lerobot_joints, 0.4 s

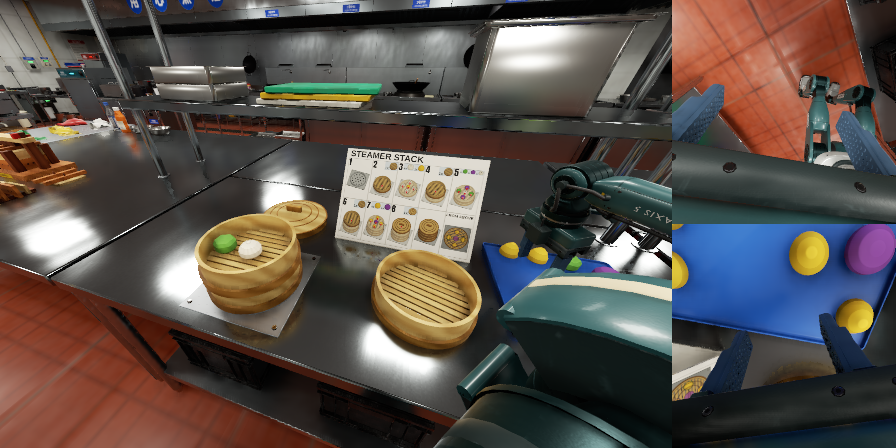R joints 88 118 -88 101 -97 90 -81, 190 -646 912, -5 -12 -99, -90 44 -1, 66. L joints -4 136 19 85 136 -103 11, 372 403 1208, 0 0 -100, 0 -100 0, 110. Torso joints 337. Base. Head -32 34. Camera 104 -47 1284, 70 -44 -56, -53 -85 0
{"right_j1.pos": 87.7, "right_j2.pos": 118.4, "right_j3.pos": -87.9, "right_j4.pos": 101.1, "right_j5.pos": -96.6, "right_j6.pos": 90.4, "right_j7.pos": -81.4, "right_grip.pos": 60, "left_j1.pos": -4.0, "left_j2.pos": 135.5, "left_j3.pos": 19.2, "left_j4.pos": 85.4, "left_j5.pos": 135.5, "left_j6.pos": -102.7, "left_j7.pos": 10.5, "left_grip.pos": 100, "t1.pos": 337.5, "forward.pos": 0.0, "left.pos": 0.0, "turn_left.pos": 0.0, "pan.pos": -31.9, "tilt.pos": 34.0}

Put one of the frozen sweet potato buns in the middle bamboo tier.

{"right_j1.pos": 87.1, "right_j2.pos": 121.5, "right_j3.pos": -91.1, "right_j4.pos": 86.6, "right_j5.pos": -99.5, "right_j6.pos": 83.5, "right_j7.pos": -101.3, "right_grip.pos": 60, "left_j1.pos": -4.0, "left_j2.pos": 135.5, "left_j3.pos": 19.2, "left_j4.pos": 85.4, "left_j5.pos": 135.5, "left_j6.pos": -102.7, "left_j7.pos": 10.5, "left_grip.pos": 100, "t1.pos": 337.3, "forward.pos": -0.2, "left.pos": -0.1, "turn_left.pos": 0.0, "pan.pos": -31.9, "tilt.pos": 34.0}
